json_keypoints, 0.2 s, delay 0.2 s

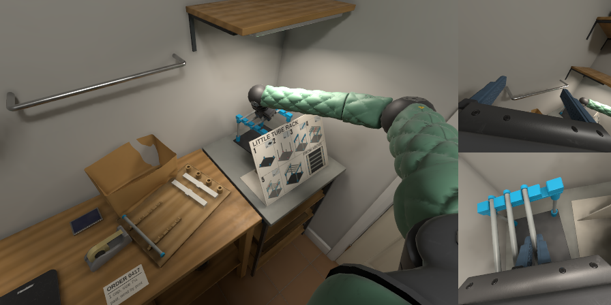R 887 -541 173, 26 -48 -84, -93 -36 -8, 11. L 619 332 680, 91 -40 -7, -39 -92 6, 110. Base. Head -22 45. Camera 137 -29 811, 65 -26 -71, -37 -93 0
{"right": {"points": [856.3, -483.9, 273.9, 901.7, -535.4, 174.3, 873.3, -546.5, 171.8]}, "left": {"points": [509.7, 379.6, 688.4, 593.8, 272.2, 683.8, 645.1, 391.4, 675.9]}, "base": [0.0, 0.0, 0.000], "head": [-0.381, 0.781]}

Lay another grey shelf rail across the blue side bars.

{"right": {"points": [856.3, -484.1, 272.3, 908.2, -533.0, 173.3, 866.9, -549.3, 169.7]}, "left": {"points": [510.4, 379.5, 688.0, 594.5, 272.1, 683.4, 645.8, 391.3, 675.6]}, "base": [0.1, -0.1, 0.000], "head": [-0.379, 0.780]}
